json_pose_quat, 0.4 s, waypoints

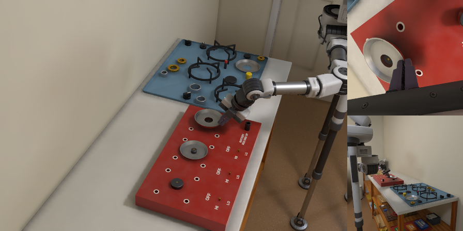R 573 541 100, 45 -8 -89, -88 16 -45, 3. Base. Camera 316 1848 1164, 26 -74 -62, -93 -36 4
{"arm": {"position": [0.573, 0.541, 0.100], "rotation": [0.149, -0.624, 0.746, -0.178], "gripper": 0.003}, "base": [0.000, 0.000, 0.000]}

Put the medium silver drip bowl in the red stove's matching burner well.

{"arm": {"position": [0.573, 0.540, 0.093], "rotation": [0.153, -0.623, 0.745, -0.181], "gripper": 0.000}}
